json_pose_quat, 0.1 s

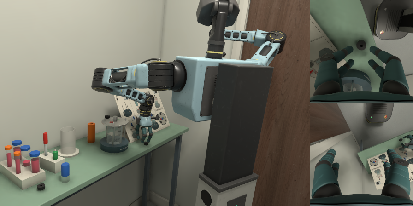R 366 -302 410, 0 0 -100, 0 100 0, 112, tips 19 -66 131, 19 66 131, -19 66 131, -19 -66 131. L 407 93 43, 0 0 -100, -100 3 0, 36, tips 19 26 131, 19 -26 131, -19 -26 131, -19 26 131. Base. Camera -627 680 546, 82 -51 -24, -51 -86 8
{"right": {"position": [0.366, -0.302, 0.410], "rotation": [0.001, -0.001, -1.000, -0.001], "gripper": 0.112, "thumb": [0.019, -0.066, 0.131], "index": [0.019, 0.066, 0.131], "middle": [-0.019, 0.066, 0.131], "ring": [-0.019, -0.066, 0.131]}, "left": {"position": [0.407, 0.093, 0.043], "rotation": [0.001, 0.697, -0.717, 0.001], "gripper": 0.036, "thumb": [0.019, 0.026, 0.131], "index": [0.019, -0.026, 0.131], "middle": [-0.019, -0.026, 0.131], "ring": [-0.019, 0.026, 0.131]}, "base": [0.000, 0.000, 0.000]}

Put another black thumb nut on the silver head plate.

{"right": {"position": [0.367, -0.302, 0.410], "rotation": [0.000, -0.001, -1.000, 0.000]}, "left": {"position": [0.406, 0.094, 0.029], "rotation": [0.001, 0.724, -0.689, 0.000]}}
